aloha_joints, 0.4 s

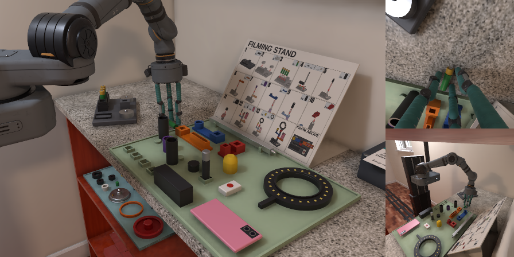R joints 32 -66 63 75 -22 54 58, 566 135 899, -1 -12 -99, 53 84 -11, 39. Torso joints 867. Camera -2 -810 1386, 52 74 -43, 82 -57 -1
[0.561, -1.156, 1.106, 1.305, -0.383, 0.945, 1.004, 0.30, 0.867]

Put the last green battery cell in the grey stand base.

[0.561, -1.157, 1.106, 1.306, -0.383, 0.945, 1.005, 0.16, 0.867]
